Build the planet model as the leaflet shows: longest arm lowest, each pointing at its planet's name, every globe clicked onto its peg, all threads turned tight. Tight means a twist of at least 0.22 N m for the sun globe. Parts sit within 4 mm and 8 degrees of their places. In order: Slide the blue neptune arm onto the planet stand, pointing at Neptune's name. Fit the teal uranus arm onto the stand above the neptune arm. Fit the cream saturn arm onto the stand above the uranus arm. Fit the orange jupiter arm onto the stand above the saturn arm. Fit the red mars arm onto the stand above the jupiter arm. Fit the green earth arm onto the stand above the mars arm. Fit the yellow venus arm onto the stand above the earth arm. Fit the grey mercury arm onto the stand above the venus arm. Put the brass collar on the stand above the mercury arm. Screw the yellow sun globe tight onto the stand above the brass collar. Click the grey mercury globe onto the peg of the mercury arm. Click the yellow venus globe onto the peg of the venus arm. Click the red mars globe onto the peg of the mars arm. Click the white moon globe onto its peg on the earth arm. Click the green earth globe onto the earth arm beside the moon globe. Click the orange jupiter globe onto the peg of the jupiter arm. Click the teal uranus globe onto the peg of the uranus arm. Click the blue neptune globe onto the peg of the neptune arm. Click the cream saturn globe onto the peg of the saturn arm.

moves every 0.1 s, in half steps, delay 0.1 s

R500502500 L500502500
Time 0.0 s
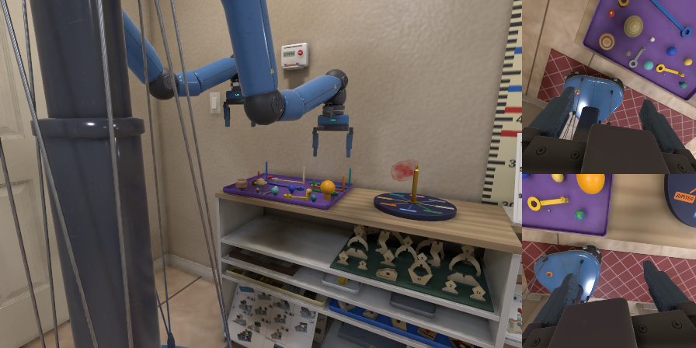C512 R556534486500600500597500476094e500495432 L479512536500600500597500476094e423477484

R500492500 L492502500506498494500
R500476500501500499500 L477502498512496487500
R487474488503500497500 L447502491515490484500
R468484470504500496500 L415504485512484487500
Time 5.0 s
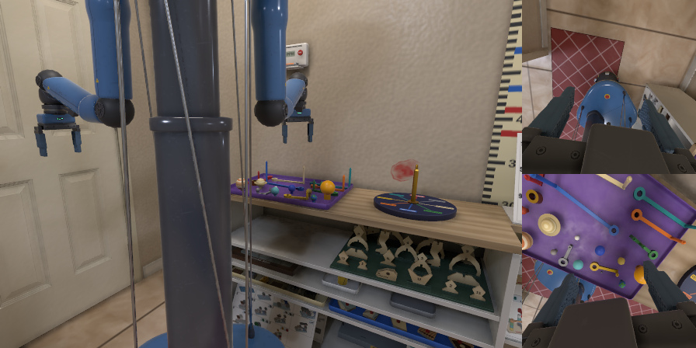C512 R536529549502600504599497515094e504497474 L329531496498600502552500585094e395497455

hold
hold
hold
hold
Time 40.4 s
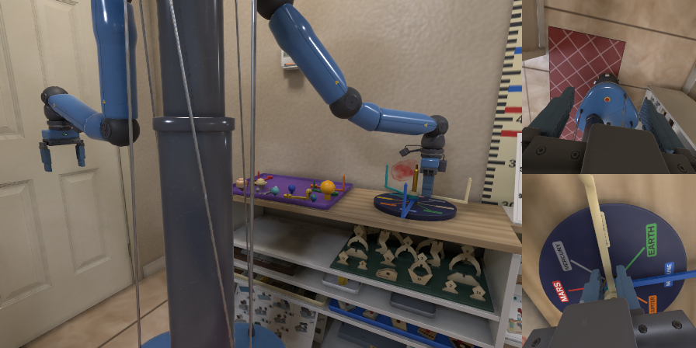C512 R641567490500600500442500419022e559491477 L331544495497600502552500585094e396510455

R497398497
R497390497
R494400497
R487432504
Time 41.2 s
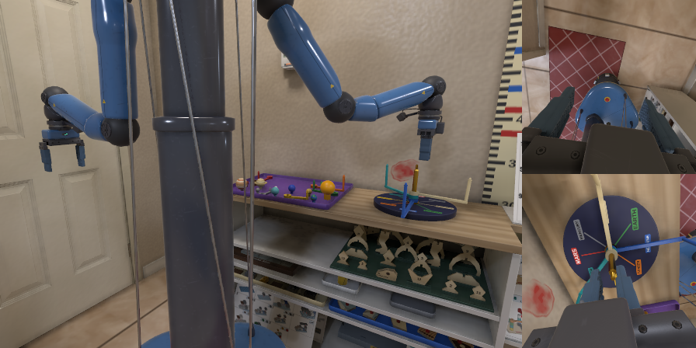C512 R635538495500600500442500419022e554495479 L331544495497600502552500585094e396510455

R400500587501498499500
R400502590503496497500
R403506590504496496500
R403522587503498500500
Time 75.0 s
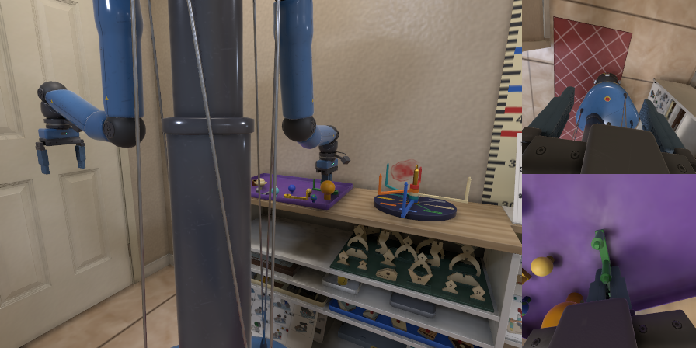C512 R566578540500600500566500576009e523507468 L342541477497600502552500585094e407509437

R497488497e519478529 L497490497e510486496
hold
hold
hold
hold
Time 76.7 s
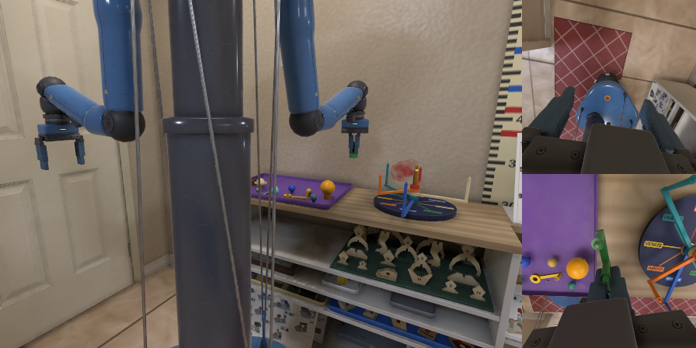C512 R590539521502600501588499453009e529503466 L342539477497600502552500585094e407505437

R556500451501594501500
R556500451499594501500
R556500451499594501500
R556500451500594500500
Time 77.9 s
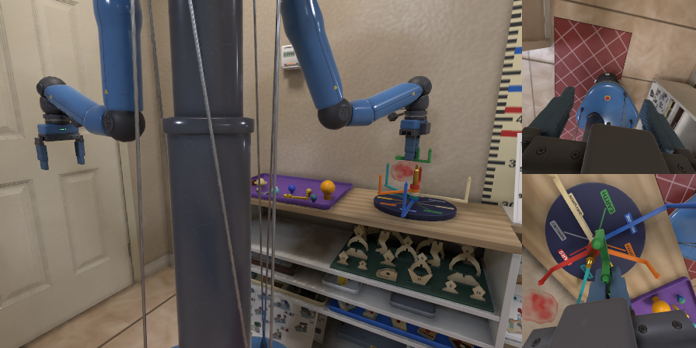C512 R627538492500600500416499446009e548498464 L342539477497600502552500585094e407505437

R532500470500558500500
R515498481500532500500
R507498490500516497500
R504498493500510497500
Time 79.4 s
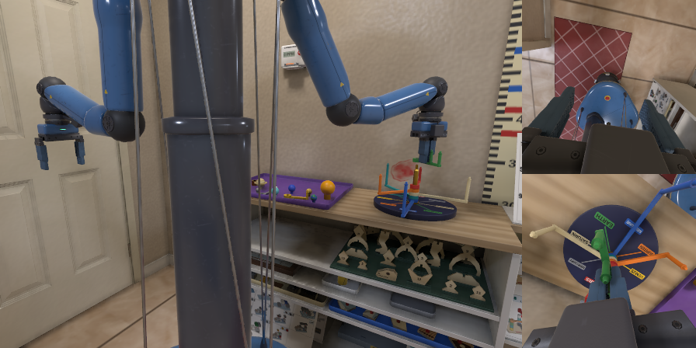C512 R634541486500600500401500484009e554495463 L342539477497600502552500585094e407505437

R497532497
R497532497501500499500
R497532497
R497534497
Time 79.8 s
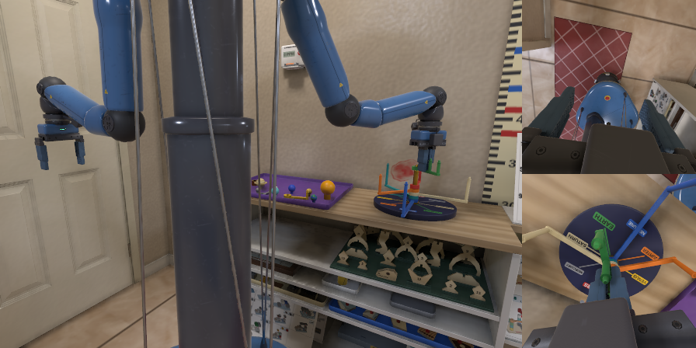C512 R634548486500600500401500484009e553496463 L342539477497600502552500585094e407505437

R497538497
R497540497
R497532497
R497522497
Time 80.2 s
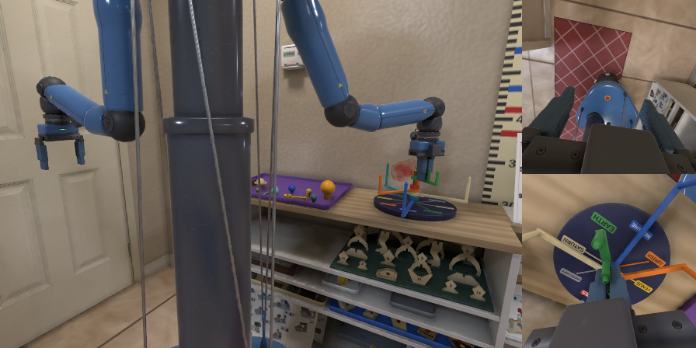C512 R634556486500600500401500484009e553496463 L342539477497600502552500585094e407505437

R496516496
R496512496
R497506497
hold
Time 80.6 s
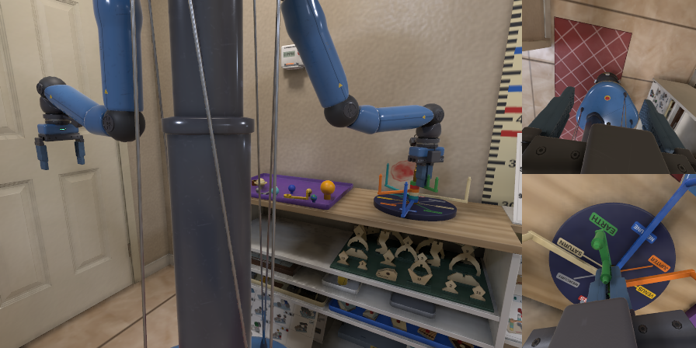C512 R634560486501600500401501484009e553496463 L342539477497600502552500585094e407505437

hold
R497500497500500500513
hold
hold
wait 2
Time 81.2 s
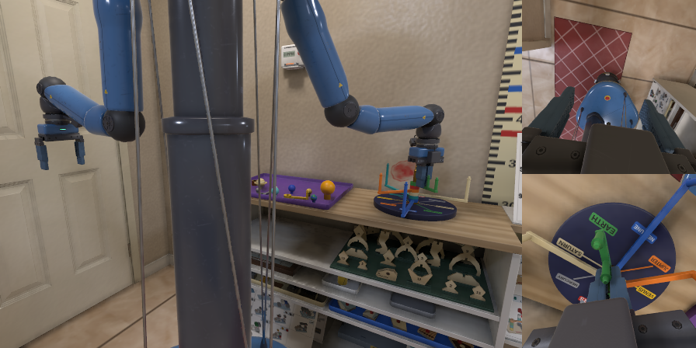C512 R634561486500600500401500484012e553496463 L342539477497600502552500585094e407505437

hold
R497488497
R497470497
R499442496
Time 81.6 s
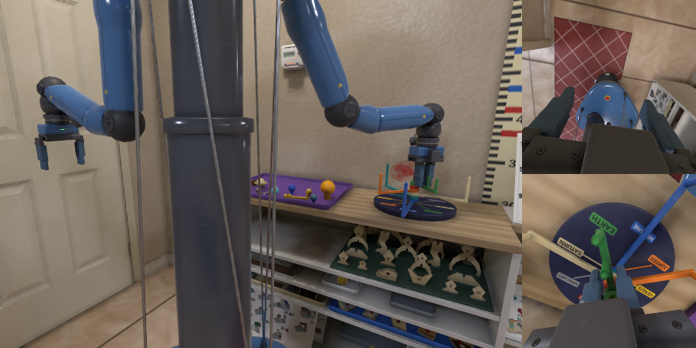C512 R634558486500600500401500484022e553496463 L342539477497600502552500585094e407505437

R496410496
R486410500500496500500
R466434509500490500500
R435464521500480500500
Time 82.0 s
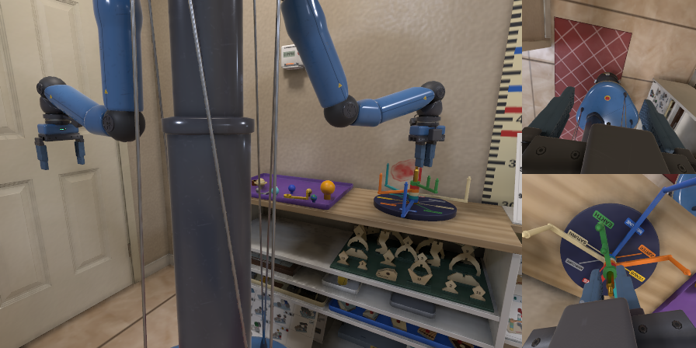C512 R632541487501600500402501482022e553496463 L342539477497600502552500585094e407505437

R402488533500470500500
R379500539501462499500
R369502544503460497500
R367502547503460494500
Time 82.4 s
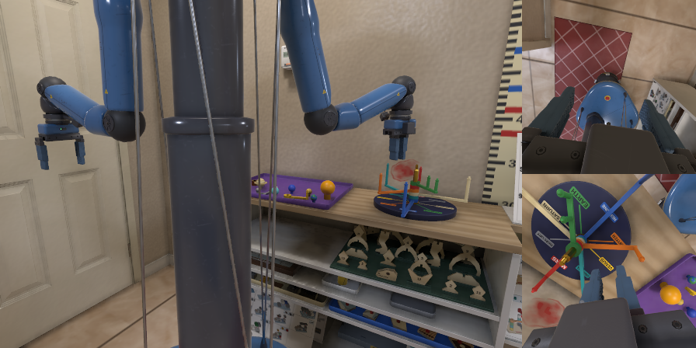C512 R611538495503600501409503459022e538502462 L342539477497600502552500585094e407505437

R365504545503458497500
R366514544501458501500
R368526542497458506500
R371544542496460507500
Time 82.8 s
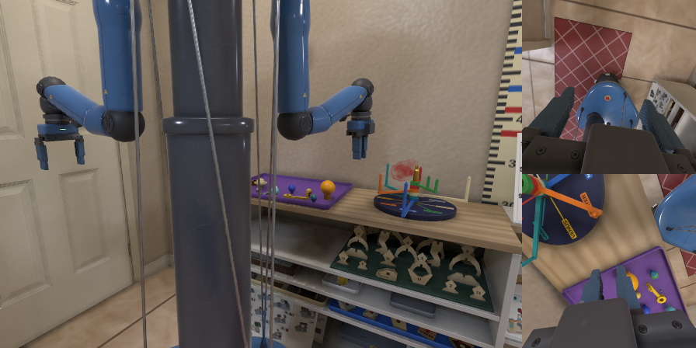C512 R579540506503600502429504430022e515505453 L342539477497600502552500585094e407505437

R376560542497462506500
R381572538497464503500
R382576536499464501500
R388578536501466501500
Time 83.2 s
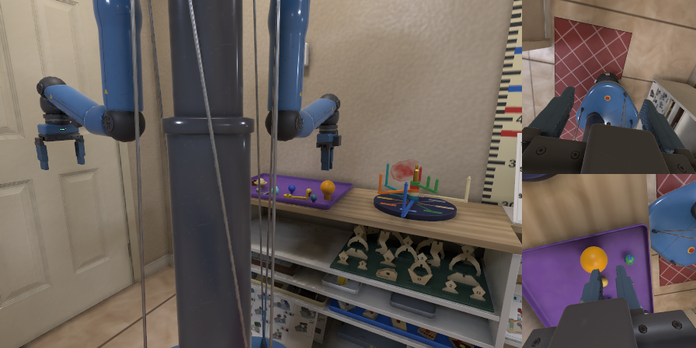C512 R553554516501600499451500413022e510505444 L342539477497600502552500585094e407505437

R397578535501470501500
R420566526501476501500
R454544514503486503500
R477526503
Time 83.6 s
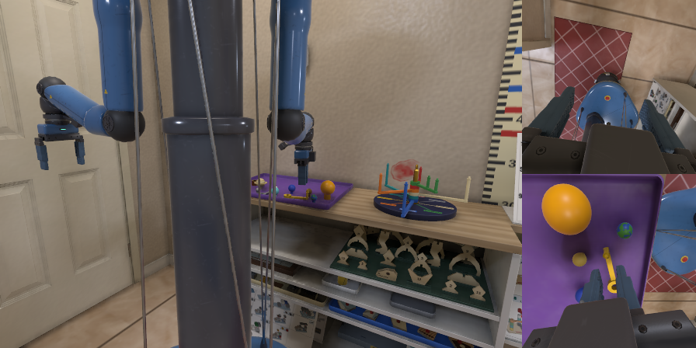C512 R538567521501600500466500406022e511505442 L342539477497600502552500585094e407505437

R487514499501498501500
R492508500500498500500
R494504500
hold
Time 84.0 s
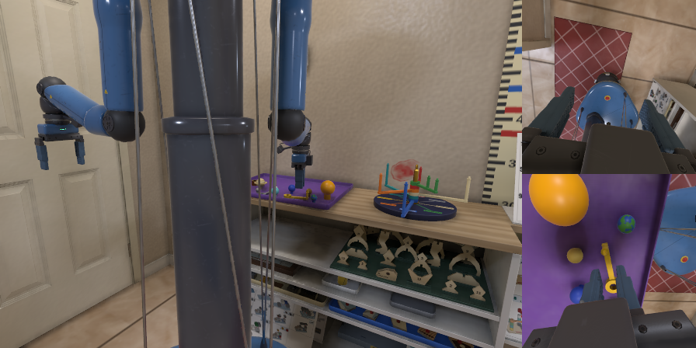C512 R536569522500600500468500405022e512505442 L342539477497600502552500585094e407505437

hold
R496518499
R494534500499498501500
R494544497
R496544499
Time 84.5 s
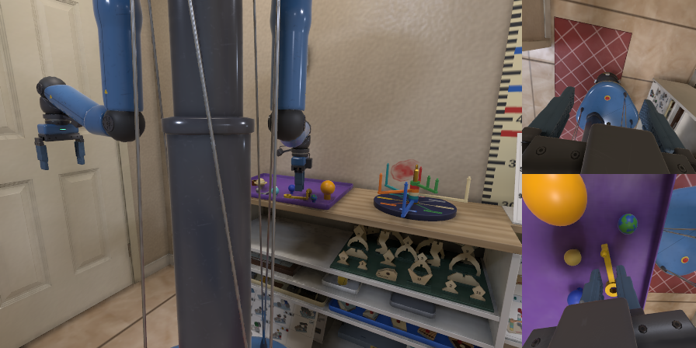C512 R535573522500600500468500405022e512505443 L342539477497600502552500585094e407505437

R497532500
R499518499
hold
hold
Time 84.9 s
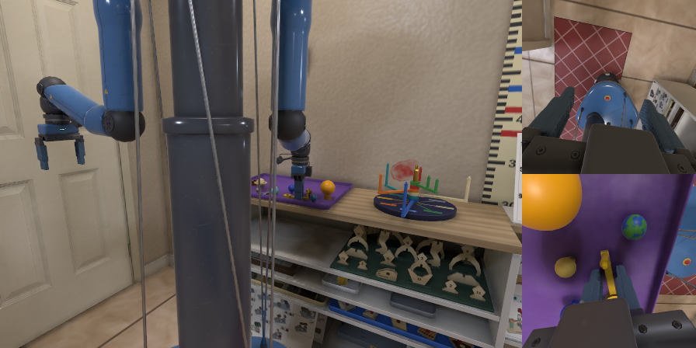C512 R535580522500600499469499405022e512505444 L342539477497600502552500585094e407505437

hold
R496500499500500500478
hold
hold
R497502497
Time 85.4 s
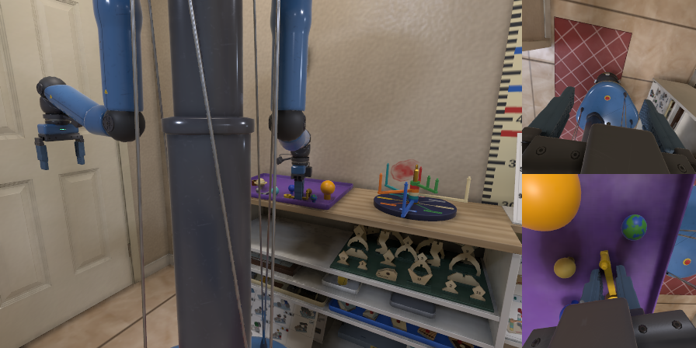C512 R535580522499600499468499405020e512505444 L342539477497600502552500585094e407505437

hold
hold
hold
hold
R497486497
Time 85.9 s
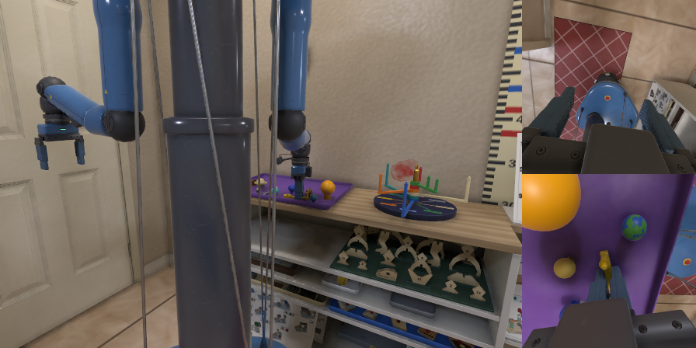C512 R535580522499600500469499405009e512505444 L342539477497600502552500585094e407505437

R500464497
R507432496501490499500
R521406493500478500500
R541396486500460500500
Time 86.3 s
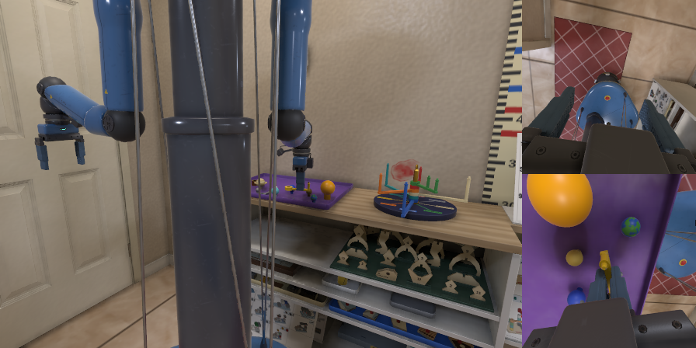C512 R538566522500600500476500403009e511505442 L342539477497600502552500585094e407505437

R560396483500442500500
R575402480500428497500
R584412479503420494500
R590436478504416493500
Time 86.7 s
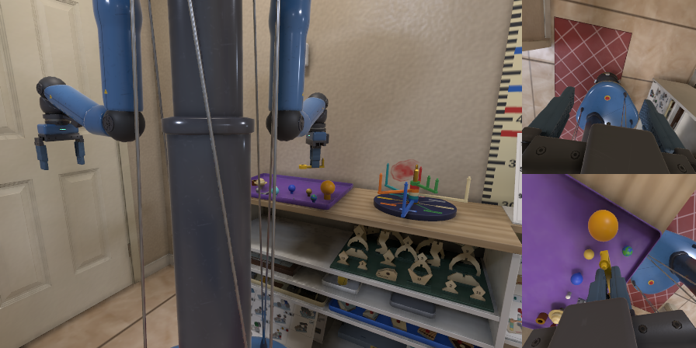C512 R554544518500600502528502404009e511505447 L342539477497600502552500585094e407505437

R593460478503412491500
R594480477500412492500
R596494475497412492500
R599500475496410493500
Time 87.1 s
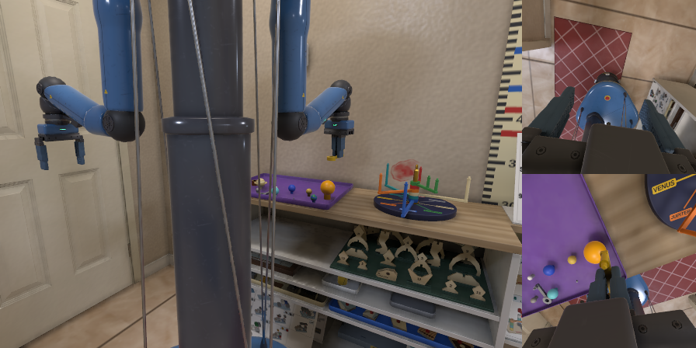C512 R575539513503600504581500442009e516505454 L342539477497600502552500585094e407505437

R599502475494410494500
R599500475494408497500
R598500473494408497500
R598500473494408500500
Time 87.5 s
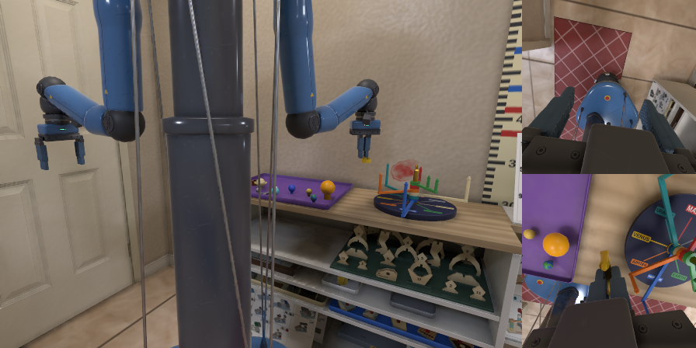C512 R596539509502600503600498508009e528504462 L342539477497600502552500585094e407505437

R597500474494408503500
R594498474497412500500
R587498476499418499500
R565500482500438497500
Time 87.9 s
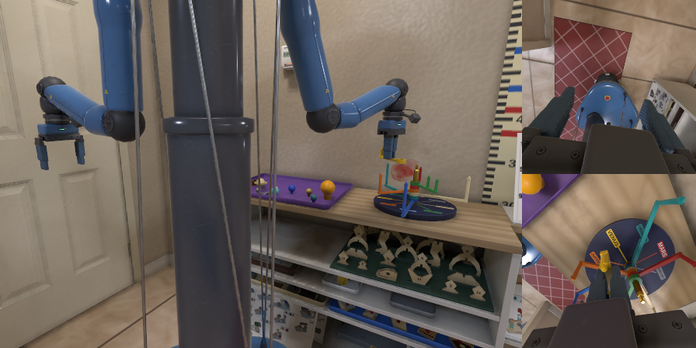C512 R617539504499600500573500568009e544499467 L342539477497600502552500585094e407505437

R537500488500464497500
R517498491500480497500
R508498494500488500500
hold
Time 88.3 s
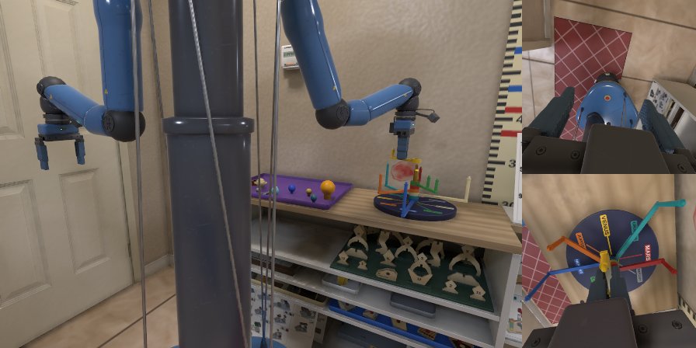C512 R623539502500600500559499581009e547498467 L342539477497600502552500585094e407505437

R500500497
hold
hold
R499506496496500493500
